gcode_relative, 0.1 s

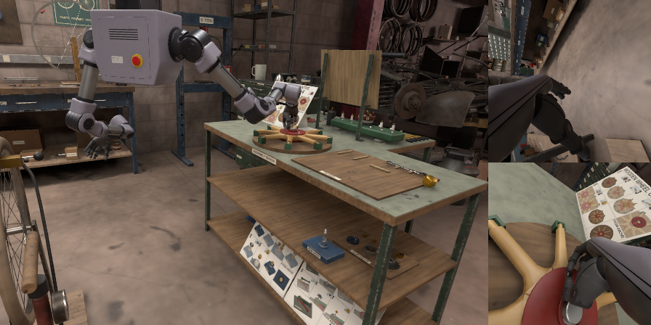R 540 -508 862, -7 -10 -99, 94 32 -10, 3, tips 16 33 108, 22 59 109, 5 43 74, -11 40 66, -27 38 59. L 189 445 667, -52 1 -85, -22 -97 12, 96, tips 15 12 123, 26 -105 124, 5 -106 125, -16 -106 122, -40 -102 103. Base. Camera -1075 -794 1232, 90 29 -33, 32 -95 4

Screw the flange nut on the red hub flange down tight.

T1 G91 G1 X0.0 Y0.0 Z0.0 A0.0 B0.0 C-1.0 S0.0
T1 M100 (thumb) 0.1 3.0 -1.2
T1 M100 (index) -0.5 -2.2 -1.0
T1 M100 (middle) 0.0 0.0 -1.0
T1 M100 (ring) 0.0 0.0 -1.0
T1 M100 (little) 0.0 0.0 -1.6
